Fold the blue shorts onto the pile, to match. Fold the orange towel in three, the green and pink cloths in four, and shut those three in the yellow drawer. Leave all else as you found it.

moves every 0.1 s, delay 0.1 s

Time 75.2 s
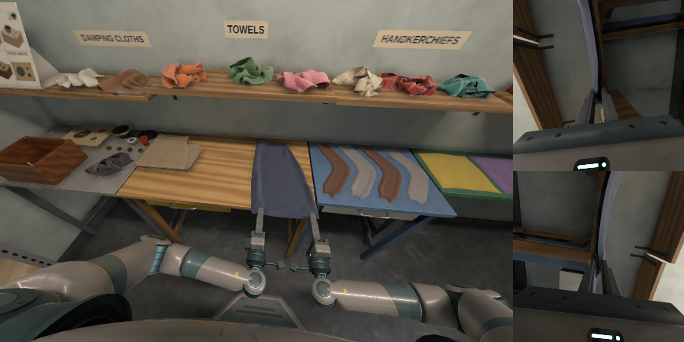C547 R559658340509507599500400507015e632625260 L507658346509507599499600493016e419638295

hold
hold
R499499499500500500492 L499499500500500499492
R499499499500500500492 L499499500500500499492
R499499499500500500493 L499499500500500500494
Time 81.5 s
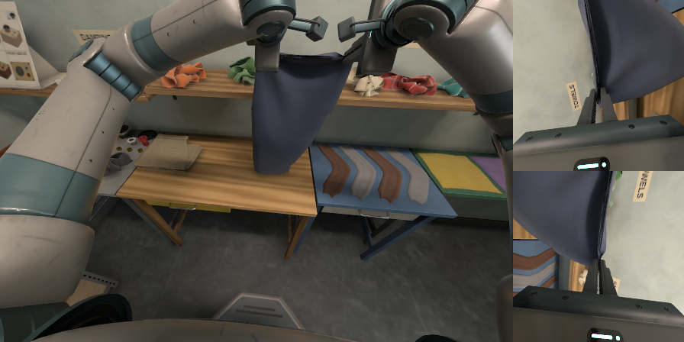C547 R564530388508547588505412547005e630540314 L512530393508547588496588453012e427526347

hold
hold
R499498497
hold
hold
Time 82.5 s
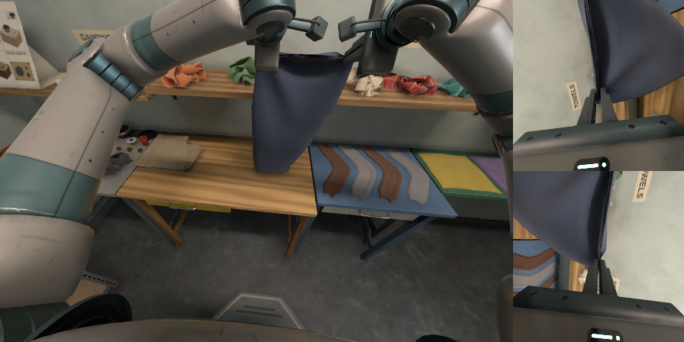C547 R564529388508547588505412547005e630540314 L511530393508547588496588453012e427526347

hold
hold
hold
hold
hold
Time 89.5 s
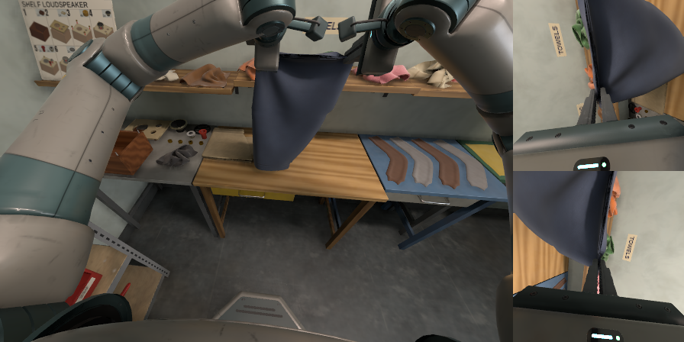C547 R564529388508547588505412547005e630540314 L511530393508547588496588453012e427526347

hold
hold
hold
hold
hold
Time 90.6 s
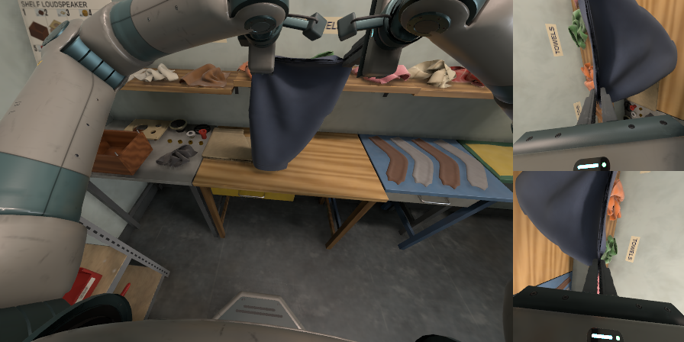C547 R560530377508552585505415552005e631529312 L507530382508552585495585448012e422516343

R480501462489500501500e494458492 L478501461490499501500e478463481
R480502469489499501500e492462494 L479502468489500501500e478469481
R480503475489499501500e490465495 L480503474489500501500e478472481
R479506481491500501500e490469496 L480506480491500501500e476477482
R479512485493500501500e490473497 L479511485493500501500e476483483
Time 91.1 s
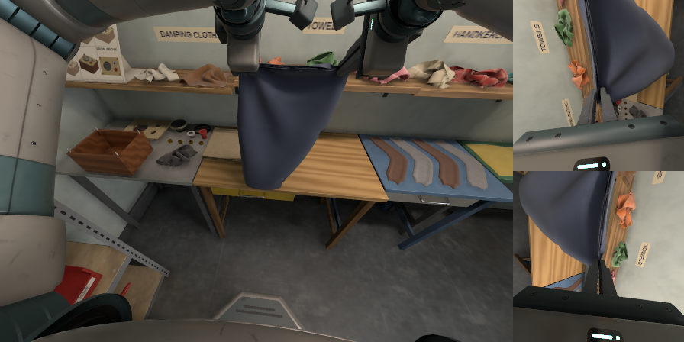C547 R553531366507562578505422562005e629516310 L500531371507562578495578438012e415504337

R479520488494500501500e490476497 L478519488494500501500e476496489
R478528491494500501500e489485502 L478527491494500500500e476509495
R478537492494500500500e486497510 L478537492494500500500
R479543494494500500500e486509516 L478543494495500500500
R479548494495499500500 L479548495495500501500
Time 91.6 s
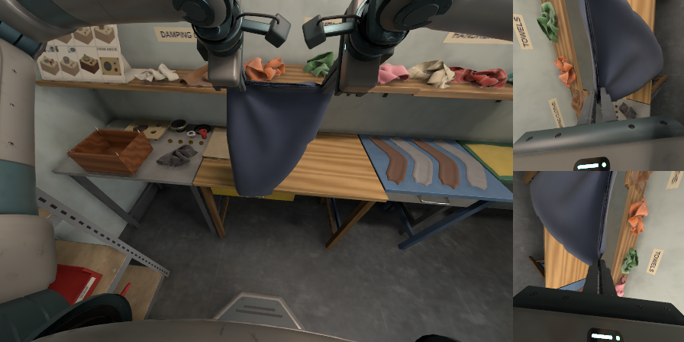C547 R545541363507568573506427568005e624507310 L492541367507569572494573432012e406502333

R480550495495500501500 L480550495495500501500
R482550495495500501500 L482550496495500501500
R484549497495500501500 L484549497495500500500
R486547498 L485547498497500500500
R487545499499500500500 L487545499500500500500
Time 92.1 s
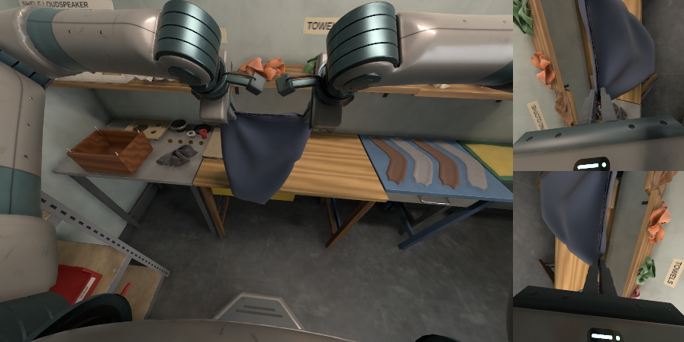C547 R537560361506573568507432573005e618515318 L485561366506573568494568427012e398514335

R488544499501500500500 L488543499
R489543499502500500500 L489543499502500500500
R490544499 L490543499502500500500e490531502
R490544499502500500500 L490544499503500500500e490530501
R490545499502500500500 L490544499503500500500e491531500
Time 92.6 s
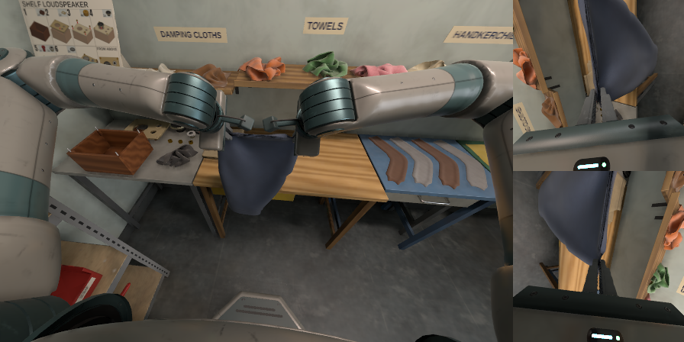C547 R533578362506572569507431572005e613526324 L480579366506572569494569428012e393527336

R490546499503500500500 L491545499
R491546499e488533510 L491545499502500500500
R492546499502499500500e488532508 L492546499503500500500
R493546499502499499500 L492546499
R493548498502500500500 L493548498503500500500
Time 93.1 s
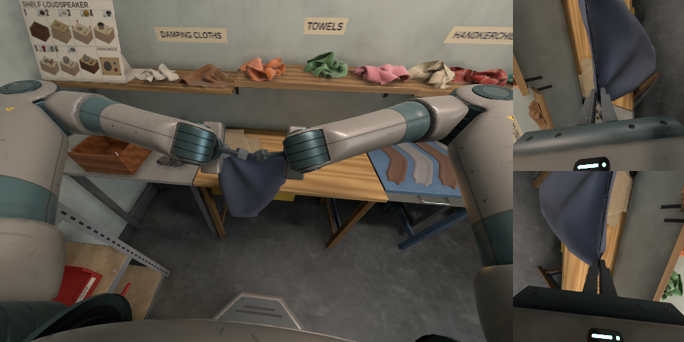C547 R529597362506570571506429570005e608539328 L476598367506570571494571430012e390540336

R494548498503500500500 L494547498503500499500
R495548498 L495548498
R497548499503500500500 L497548499503500499500
R497546499e494534500 L498546499
R499534498 L498533499502500500500
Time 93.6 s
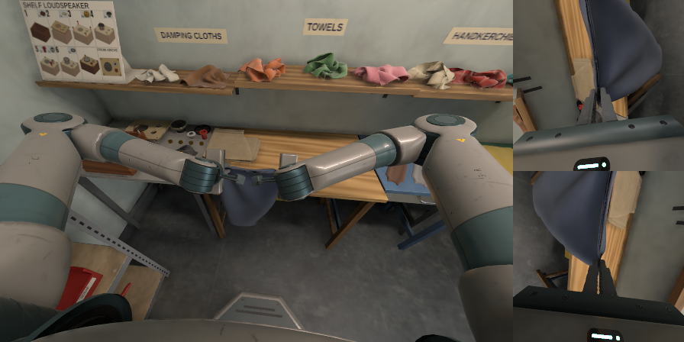C547 R527617362507568573506426567005e604555330 L474617367507568573495574432012e388556334

L499518498
hold
hold
R501499499
hold
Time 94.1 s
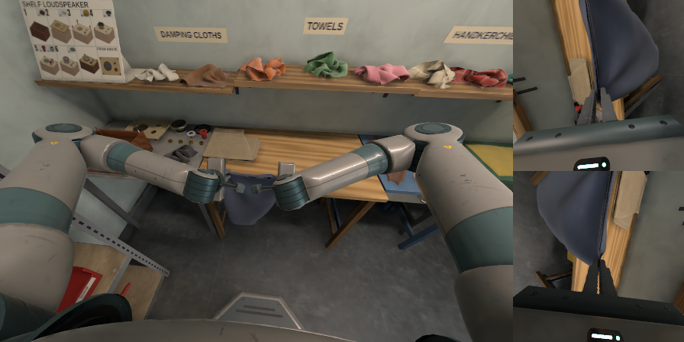C547 R526623362507567574506426567005e603560330 L474623367507567574495574433012e388563334

hold
hold
R501499500
R502500501
hold
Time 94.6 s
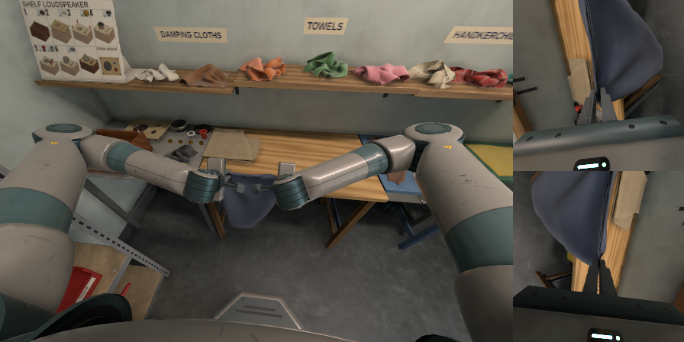C547 R527623362507567574506426567005e603560330 L474624367507567574494574433012e388563333

hold
hold
hold
hold
Le498512496
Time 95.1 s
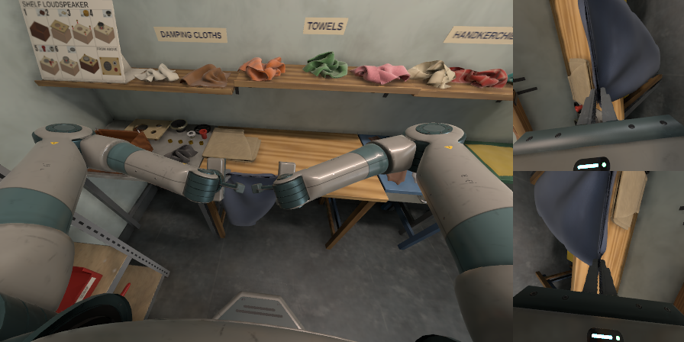C547 R527624363507567574506426567005e603560330 L474624367507567574494574433012e388563333

Le495524492
Le493536487
Le494541485
Le495544483
Le497545482
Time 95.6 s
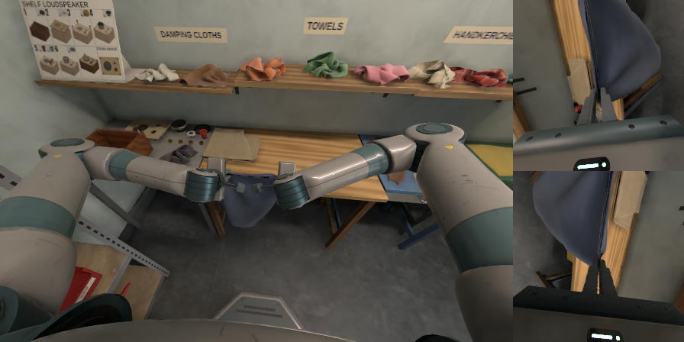C547 R527624363507567574506426567005e603560330 L474623367507567574494574433012e386571330

Le499545481
Le501545481
Le503544480
Le506544480
Le508544479
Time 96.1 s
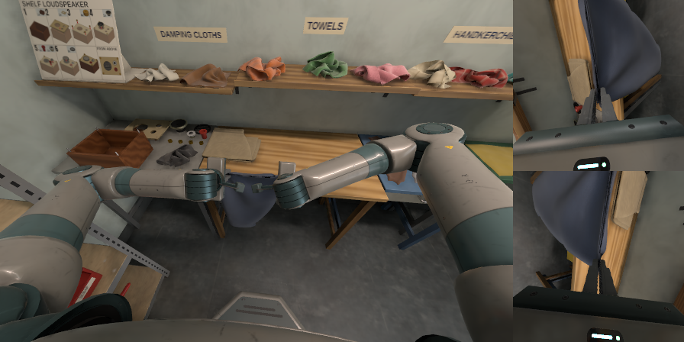C547 R527624363507567574506426567005e603560330 L474623367507567574494574433012e386589323

L501499499502500500500e510544478
Le512543477
Le515543477
Le517542476
Le520542476
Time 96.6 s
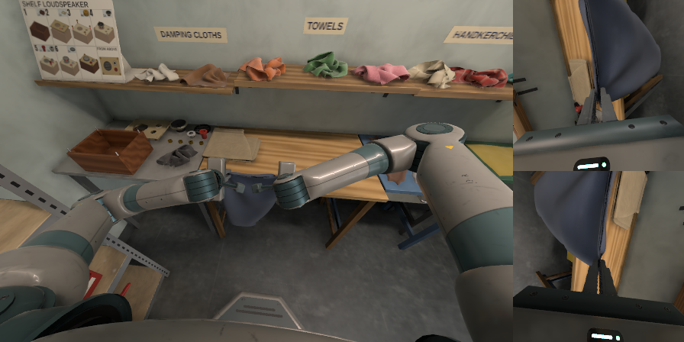C547 R527623363507567574506426567005e603560330 L474623367507567574494574433012e389606315

Le523541475
Le524539475
Le519528481
hold
hold
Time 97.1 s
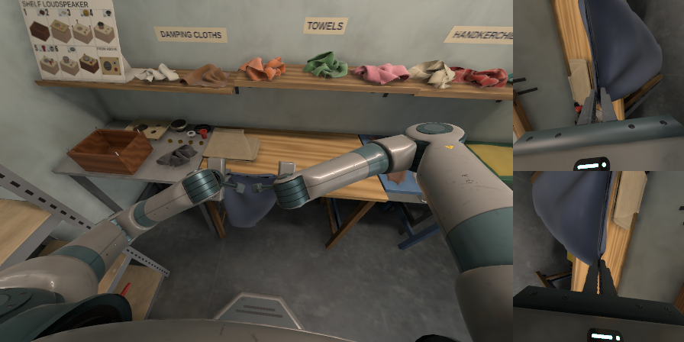C547 R527623363507567574506426567005e603560330 L474623367507567574494575434012e397621306

hold
hold
hold
hold
R498498499 L498498499
R488498500501500500500 L488498500
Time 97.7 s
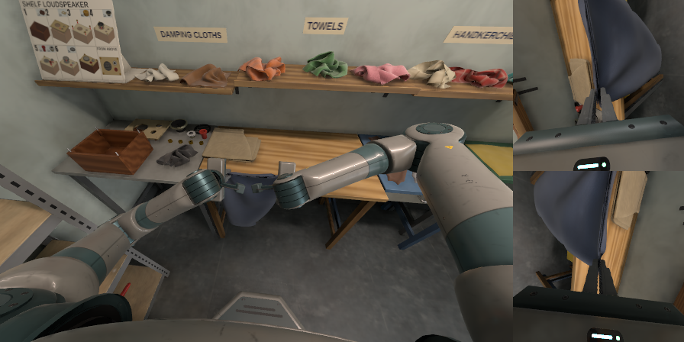C547 R527624363507567574506426567005e603560330 L474623367507566575494575434012e398623304

R477498501502500499500 L477498502501500500500
R468499503 L468498503502500500500
R464499504502500499500 L464499504503500500500
R464499505502500500500e464504510 L464499505
R465499505503500500500e464504509 L465498506503500500500
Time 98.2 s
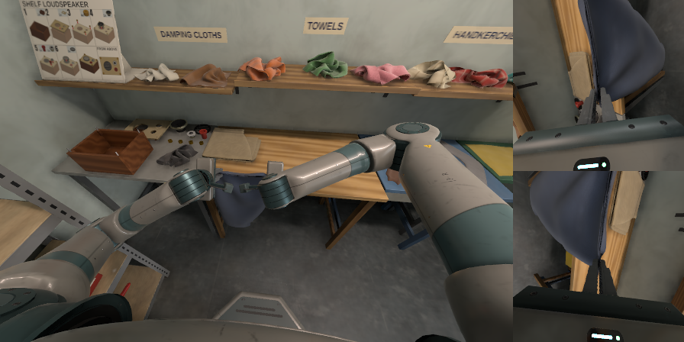C547 R517623364507566575505425566005e594562333 L464623368507565576494576435012e389620300

R466499507e466502508 L466498507
R467499508e468501507 L466498509
R467499511 L467498511
R468498514 L468498513
R469498516 L469498516
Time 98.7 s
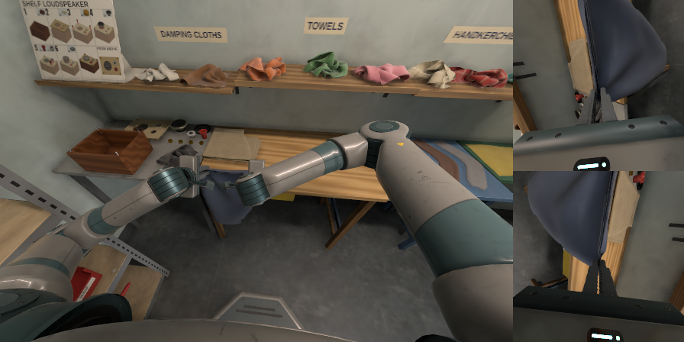C547 R504623368508564576505423564005e580563336 L450623372507564577494577436012e375613292

R471499516 L471498516
R480499512 L479498512
R489499506
L496498502
hold
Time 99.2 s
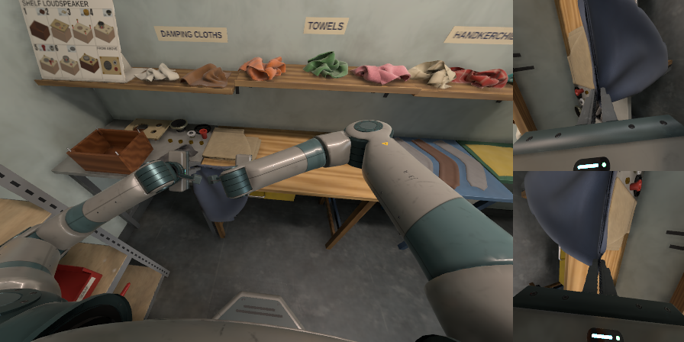C547 R495623373508564576505423564005e571563337 L442623377507564577495577436012e366606287

hold
hold
hold
hold
R502500509 L502500509
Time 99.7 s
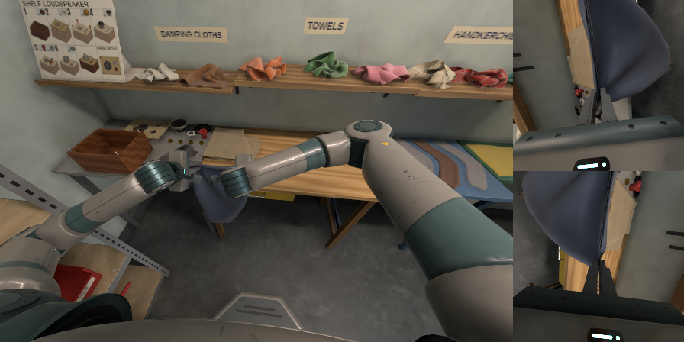C547 R494623373507564576505423564005e571563337 L441623377507564577494577437012e366606287

R503503520 L503502519
R505505529 L504504529
R505506533 L505505532501500500500
R505506534501499501500e505497500 L505506534
R505506534e503497500 L505506534502500500500
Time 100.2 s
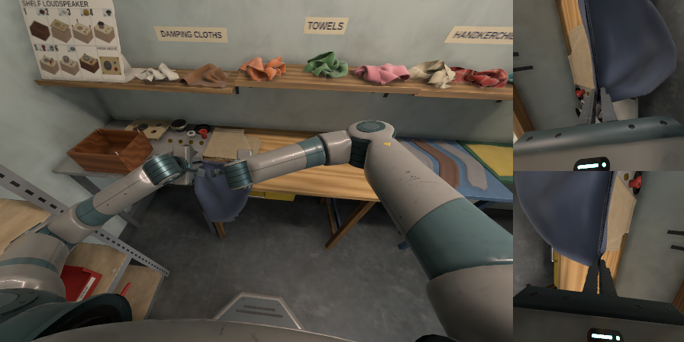C547 R495626383507564576506423564005e573563337 L442625387507564577494577437012e370608292

R505506535502499500500e502499500 L504506534
R505507535 L504506535
R505508536 L504507536
R505508536 L504508537
R505509537502500501500 L504509537502500500500
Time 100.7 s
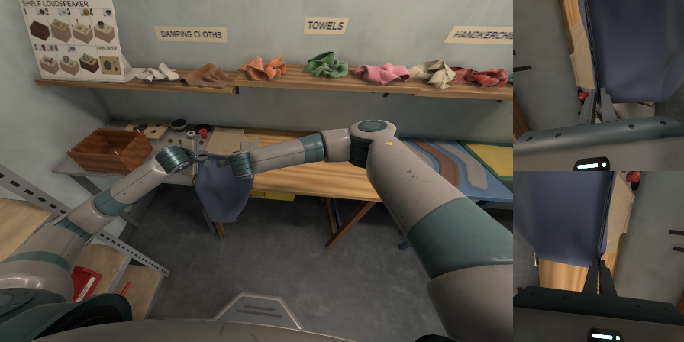C547 R497629396507563577505423563005e574563337 L444628401507563577494578437012e375609297

R504509538 L504509538
R504510539 L504510538
R504510539501500500500e489505500 L504510539
R505511540501500500500e488505500 L505510540
R505512540 L505511540
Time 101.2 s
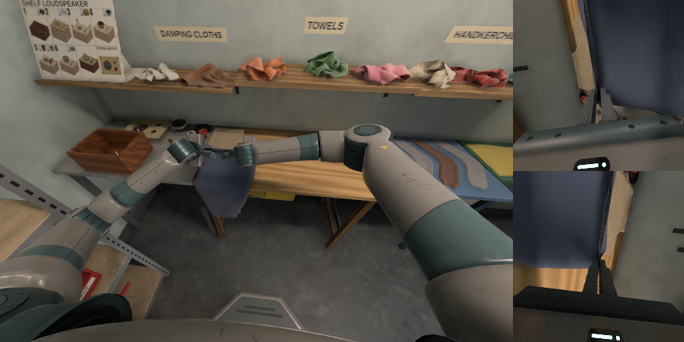C547 R498633412507562578505422562005e572566337 L445633416507562578494578438012e382610304

R505512541 L505511541502500500500
R505512539501500500500 L504512539
R504508528 L503508528
L502504515
hold
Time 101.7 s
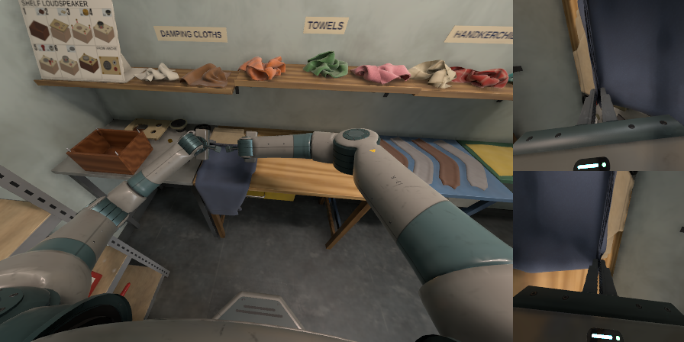C547 R499638427507562578505422562005e566568336 L446638431507561579495579439012e390610311

hold
hold
hold
B502500500
B508500500
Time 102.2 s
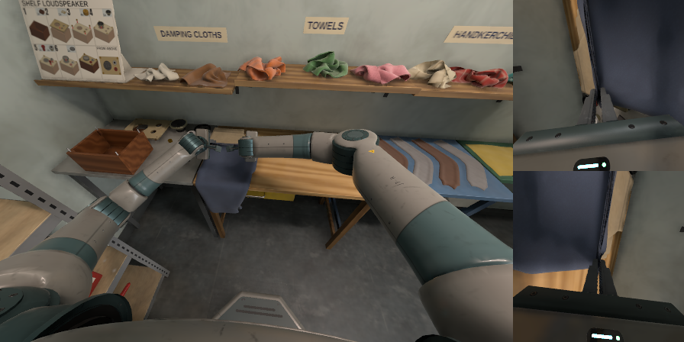C547 R499638427507562578505421562005e566569336 L446638432507561579495579439012e391611311

B518500500
B528500501
L501501503 B538501501
B545501501
B549501500
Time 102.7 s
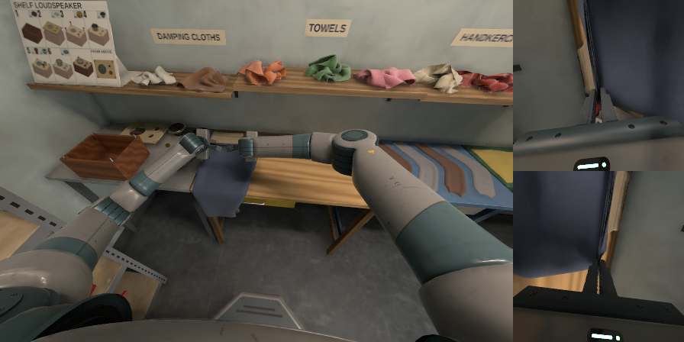C547 R499638428507562578505421562005e566569335 L446638432507561579495579439012e391611310

B549500500
R501497498501500500500 B548500500
B545501501
B539501501
B531500500
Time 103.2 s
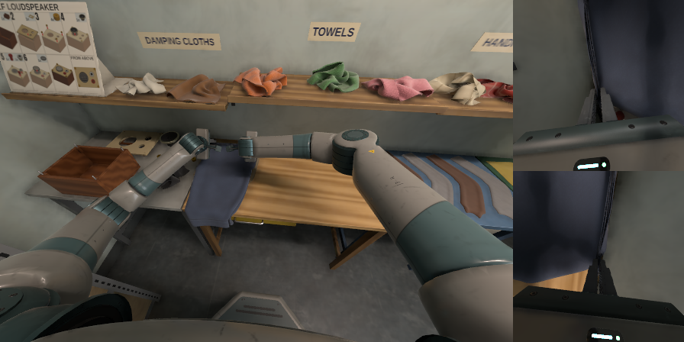C547 R499638427507562578505421561005e566569334 L446638431507561579495579439012e390610309

B521500500
B510500500
hold
hold
L500498499500500500500
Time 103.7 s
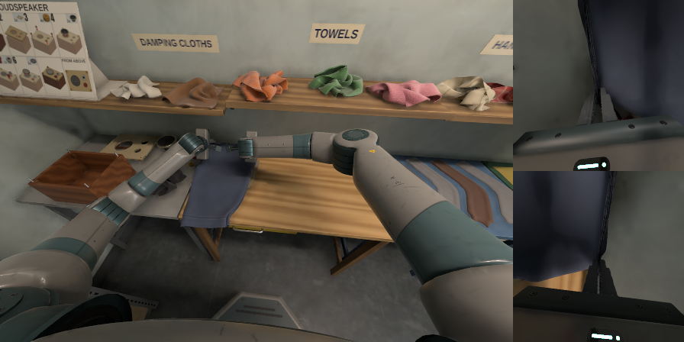C547 R499638427507561579505421561005e566569336 L446638431507561579495579439012e391610311

hold
hold
hold
hold
hold
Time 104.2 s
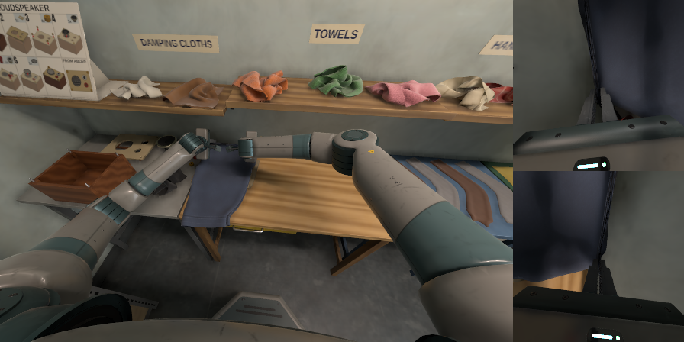C547 R499638427507562579505421561005e566569336 L446638432507561579495579439012e391610311

hold
L501499499
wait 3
R500502500499500500500 L500502502499500500500
R500506502498500500500 L500505506498500500500
R499509504496500501500 L500508509496500500500
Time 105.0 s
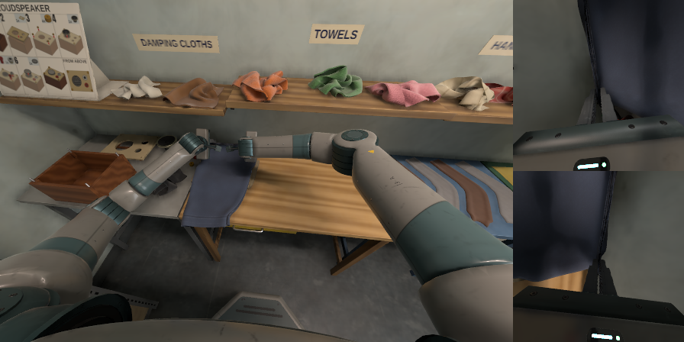C547 R499639428507562578505421562005e566569336 L446639432507562578495579439012e391610312

R499510505496500501500 L500509511496500501500
R499510505496500501500 L500509511496500501500
R500510504496500501500 L500509511496500501500
R500510505496500501500 L500509511496500501500
R499510505495500501500 L500510510496500500500
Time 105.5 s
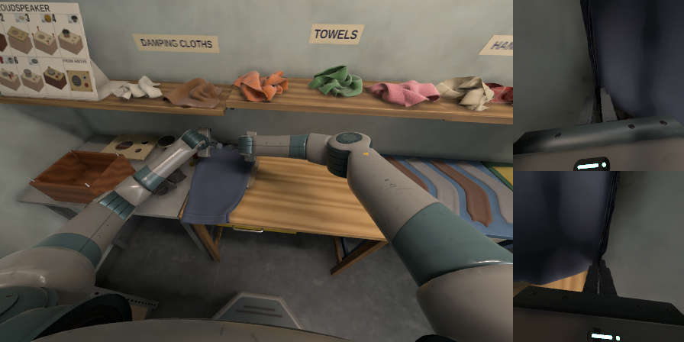C547 R499644430507567574506425566005e562571336 L446643437507567574494575434012e395608316

R499511505495500500500 L500510511496500500500
R499510504496500500500 L500509510496500500500
R500507502497500500500 L500506507
L500503504
hold
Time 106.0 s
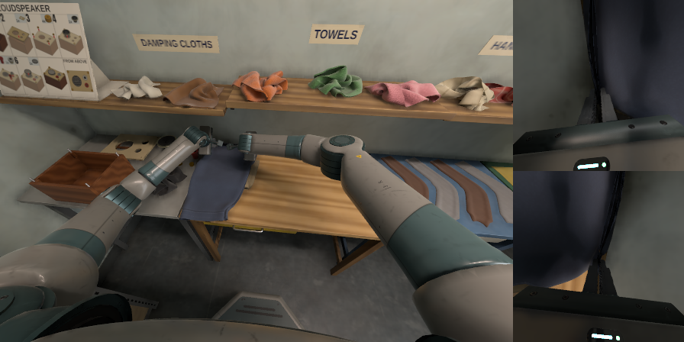C547 R498647432507570571506429570005e559573336 L446646441507570571494571430012e398607319

hold
hold
R501497502500500500510 L500499502500500501510
R501495505500500500523 L500495503500500501517
R501494506 L500494503
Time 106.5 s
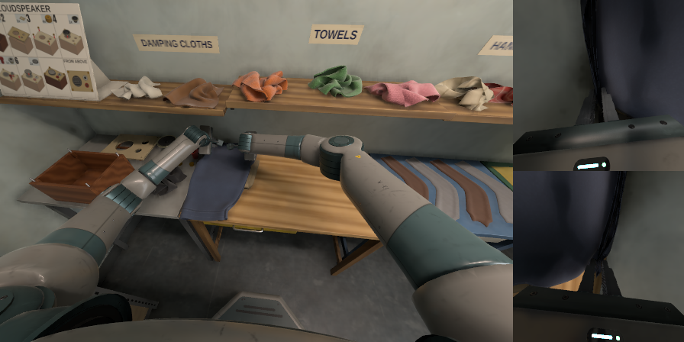C547 R498647433507570571506429570028e558573336 L446645442507570571494571430028e398606321

R500495503 L501497500
R501495502
L501498500
R502498503501500500500 L501498502501500500500
R502498507502500500500 L501498505502500500500
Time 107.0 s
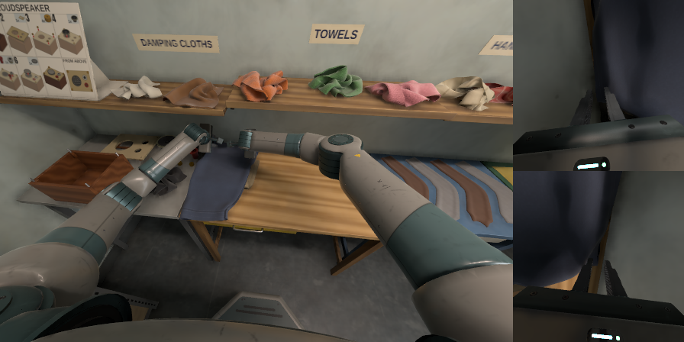C547 R498646434507571570506429570028e558572335 L446644442506570571493571430029e399605321

R502499513503500500500 L502497509503500500500
R503499517503500500500 L502497512503500500500
R503499518503500500500 L502497512503500500500
R503498515504500500500 L502496510504500500500
R502493509506500500500 L501492505506500499500
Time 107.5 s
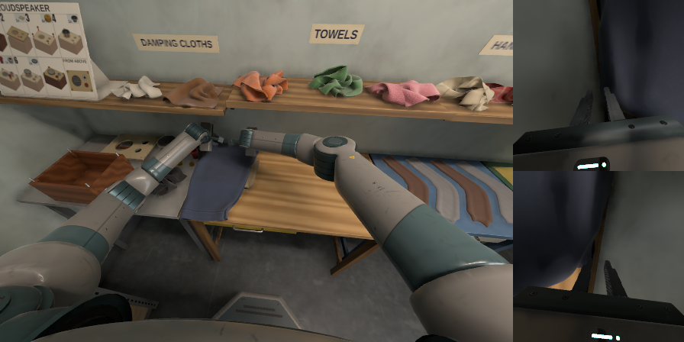C547 R499646440507568573506427568028e554573335 L446644446507568573494573432029e401605322

R502487502508500499500e501498501 L501487500508500499500
R501479497510500499500e509493502 L500480496509500499500
R500474495511500499500 L500476494510500499500
R500474493511500499500 L500476492511500499500
R500478492510500499506 L500481490511500499505
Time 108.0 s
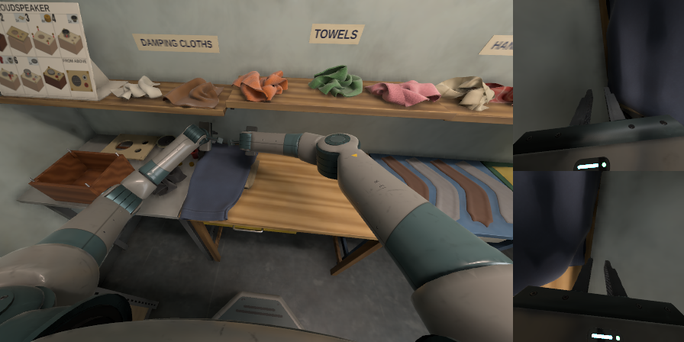C547 R499640441507559580505420559028e556572335 L446638446507560580495580441029e399607320

R500485490508500499500 L500487489509500499500
R499492488506500500507 L500492487506500500506
R497496484504500500500 L499496484504500500500
R496498481503500500506 L499498479503500500506
R494499476503500500500 L498499475503500500500
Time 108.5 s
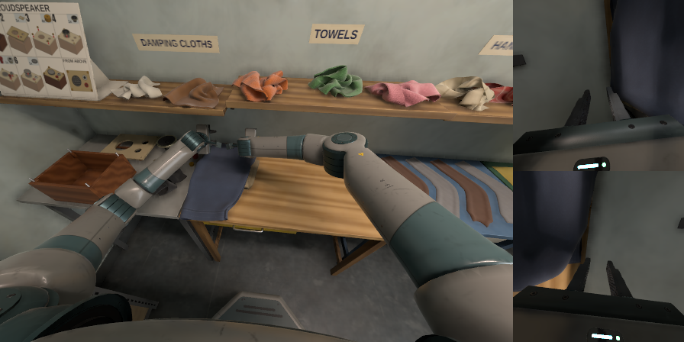C547 R498635436508551586505414551046e561571336 L446634441508551586495586449046e393611313

R493499472503500500505e503501500 L498499471503500500505
R491499468503500500500e501502500 L497498468503500500500
R490498465503500500506 L497499464503500500506
R489499461503500500500 L496499461503500500500
R488499458503501499506 L496500457503500500506
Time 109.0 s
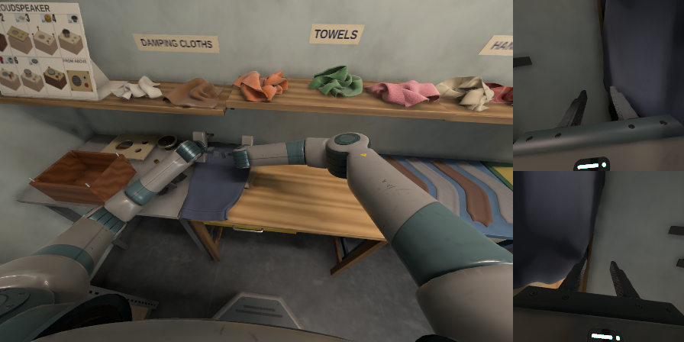C547 R495635425508548587505412548057e563571336 L444634430508548587495588452057e388615305

R486499454 L496499454503500499500
R484499451503500500506e493508498 L495500450503500499506
R483499447503500500500e491508498 L495500447503500499500
R482499445503500500505e487508498 L494500444503500500506
R481499442 L495500441503500500500
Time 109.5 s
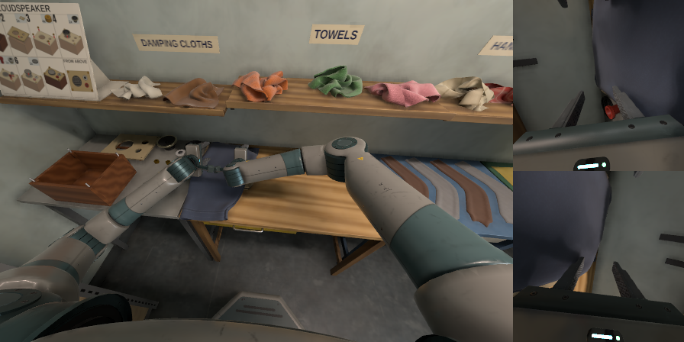C547 R489635407508544589504410544074e562574335 L442635411508545589496590456075e380618292

R480499439503500499506 L494501438503500500505
R479499436 L493501435503500500500
R479499436503501500500e474516493 L494501436503500500500
R485499453502501500500 L496500453
R492499473 L498499473
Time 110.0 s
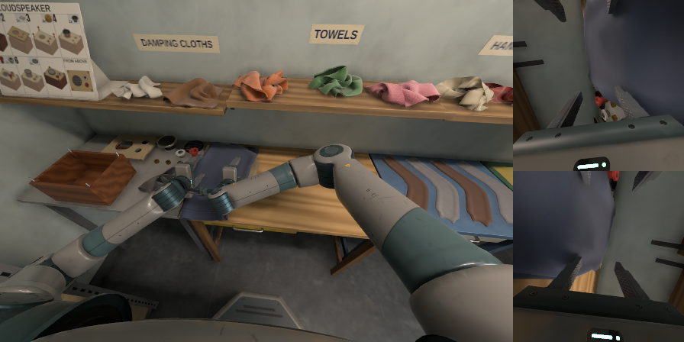C547 R481635383508541591504409541080e556579334 L440635387509541591496591459080e370619273

hold
hold
hold
R500499498
hold
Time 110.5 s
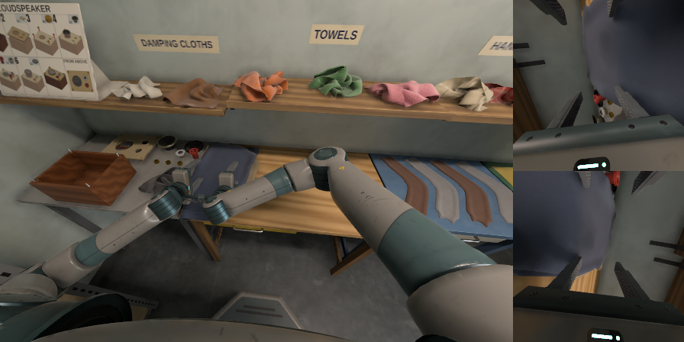C547 R479636379509541591504409541080e552581333 L439636383508541591496591460080e368619268

hold
R500499498 L502499499
hold
hold
hold
L501498498 B499500500
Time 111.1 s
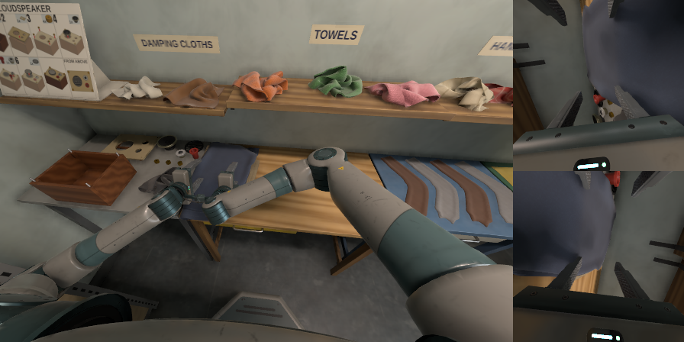C547 R479636379509541591504409541080e552581333 L439636383508541591496591460080e369619268

B491499500
B477498500
B461497501
B450496501
B444496501
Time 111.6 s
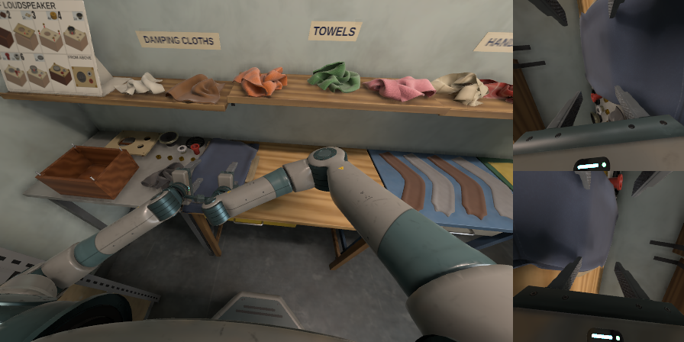C547 R479636378509541591504409541080e552581332 L439635381508541591496591460080e368619267

B446496501
B454496501
B468497501
B484499500
hold
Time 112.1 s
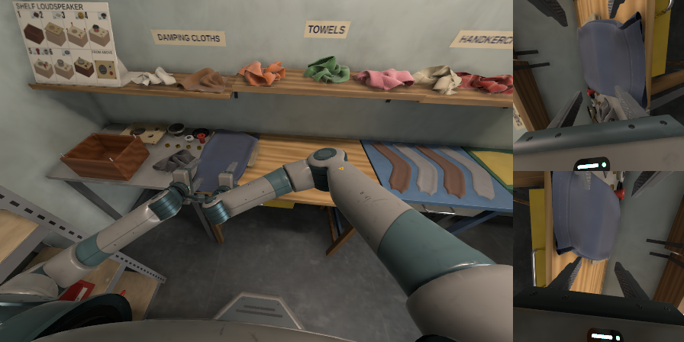C546 R479635380509541591504409540080e552581336 L440635384508540591496592460080e369620271

hold
hold
L501497497
hold
hold
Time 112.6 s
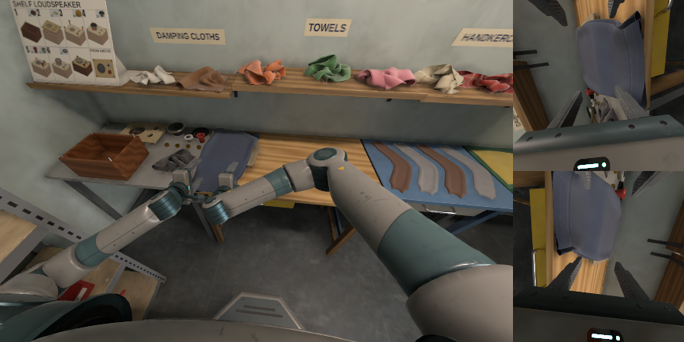C547 R479636379509541591504409541080e552581333 L439635383508541591496591460080e369619268

hold
hold
hold
hold
R490508488501499500500 L493508486501501500500
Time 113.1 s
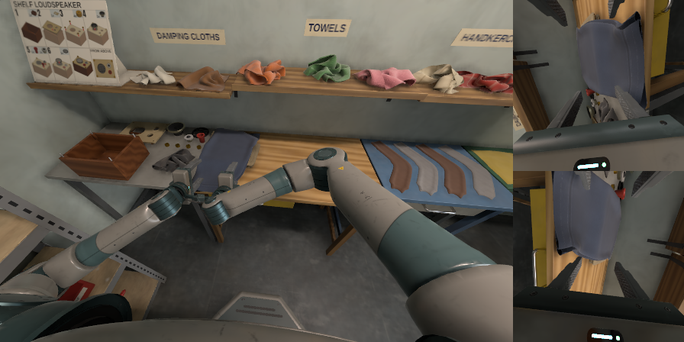C547 R479636379509541591504409541080e552581333 L440636383508541591496591460080e369619268

R480517479503497500500 L485517475503503500500
R473525473504496500500 L480525468504504500500
R473527473505496500500 L479527468505505500500
R479528479504496500500 L485529475504505499500
R486529485504496500500 L490529482504504500500
